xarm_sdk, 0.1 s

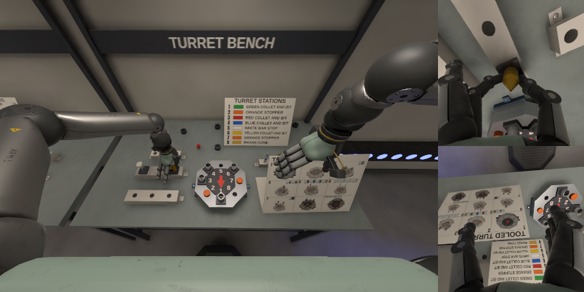R 372 -264 354, 0 0 -100, 0 100 0, 126, tips 0 -75 145, 23 74 147, 0 74 147, -23 74 147. L 544 243 78, -1 0 -100, 86 -51 -1, 20, tips 0 19 144, 23 -86 141, 0 -19 146, -23 -87 141. Base. Head 0 50. Camera 132 -1 752, 64 0 -77, 0 -100 0
right.set_servo_cartesian([372.4, -264.0, 354.4, 180.0, -0.1, 180.0])
right.set_gripper_position(850)
right.move_thumb(0.0, -75.3, 145.1)
right.move_index(23.0, 73.7, 146.7)
right.move_middle(0.0, 73.7, 146.7)
right.move_ring(-23.0, 73.7, 146.7)
left.set_servo_cartesian([544.2, 242.6, 77.8, -179.7, 0.1, 59.2])
left.set_gripper_position(137)
left.move_thumb(0.0, 19.4, 144.3)
left.move_index(23.0, -86.4, 141.4)
left.move_middle(0.0, -18.7, 145.8)
left.move_ring(-23.0, -86.8, 141.3)
base.move(0.0, 0.0, 0.0)
head.move(0.0, 50.0)

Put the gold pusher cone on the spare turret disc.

right.set_servo_cartesian([372.4, -263.7, 354.4, 180.0, -0.1, 180.0])
right.move_index(23.0, 73.6, 146.8)
right.move_middle(0.0, 73.6, 146.8)
right.move_ring(-23.0, 73.6, 146.8)
left.set_servo_cartesian([544.5, 242.5, 93.8, -179.8, 0.0, 59.2])
left.set_gripper_position(39)
left.move_thumb(0.0, 4.4, 138.3)
left.move_index(23.0, -81.4, 144.4)
left.move_middle(0.0, 6.3, 135.8)
left.move_ring(-23.0, -81.7, 144.0)
base.move(0.0, -0.1, 0.0)
head.move(0.1, 49.9)
